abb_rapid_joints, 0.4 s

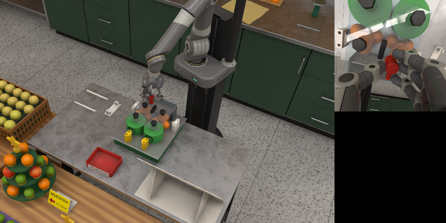R joints -64 13 -62 129 -3 52 42, 453 23 248, 2 -7 -100, 49 -87 7, 22, tips 0 -20 175, 30 12 176, 0 25 179, -30 13 176. Torso joints 810. Base. Camera 1427 1008 1572, -52 -46 -72, -69 72 4
MoveAbsJ [-63.9,12.9,-62.0,128.7,-3.0,51.7,42.0], vmax, fine, tool0;
g_MoveTo 21.5;
Set_thumb [0.0,-20.1,174.6];
Set_index [30.3,12.2,175.5];
Set_middle [0.0,24.8,178.9];
Set_ring [-30.3,13.2,175.6];
Set_torso [809.7];
Set_base [0.0,0.0,0.0];

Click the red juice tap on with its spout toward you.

MoveAbsJ [-63.4,13.4,-61.7,128.6,-2.5,51.6,41.6], vmax, fine, tool0;
g_MoveTo 6.8;
Set_thumb [0.0,-12.1,172.6];
Set_index [30.3,12.1,175.6];
Set_middle [0.0,9.3,174.0];
Set_ring [-30.3,13.9,175.7];
Set_base [-80.5,0.0,0.0];
